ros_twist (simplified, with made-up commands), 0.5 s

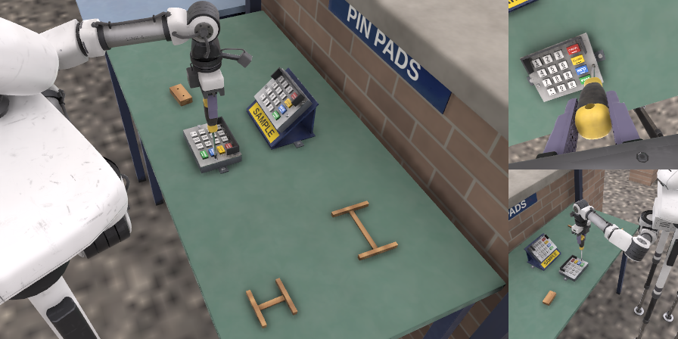R 618 131 202, 1 -1 -100, -45 -90 0, 31. Base. Camera 99 -559 913, 47 49 -73, 73 -69 1

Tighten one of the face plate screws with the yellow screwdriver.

twist: {linear: {x: 0.000, y: -0.003, z: 0.000}, angular: {x: -0.01, y: 0.01, z: 2.24}}
gripper: {position: 0.021}
cmd_vel: {linear: {x: 0.000, y: 0.000}, angular: {z: 0.000}}
